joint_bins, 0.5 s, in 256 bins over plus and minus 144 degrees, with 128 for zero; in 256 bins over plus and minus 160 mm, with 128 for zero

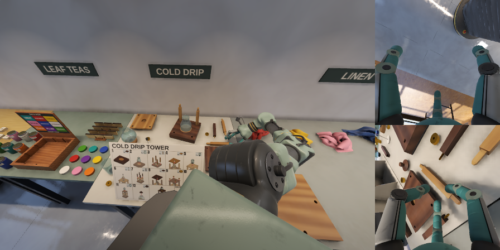R joints 134 132 -126 58 140 -98 108, 130 -669 59, 58 36 -73, -62 -38 -68, 37, tips 0 -27 146, 23 13 146, -23 13 147. L joints 110 25 68 127 33 109 79, 96 538 374, 0 0 -100, 0 -100 0, 142, tips 0 82 147, 71 -41 147, -71 -41 147. Torso joints 417. Base. Head -57 43. Camera 68 -70 697, 40 -61 -69, -84 -55 0

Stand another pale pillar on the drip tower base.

132 128 125 123 127 128 125 67 128 128 128 128 128 128 128 128 128 128 128 128 128 128 128 128 255 128 128 128 128 128 128 128 128 128 128 128 128 128 128 128
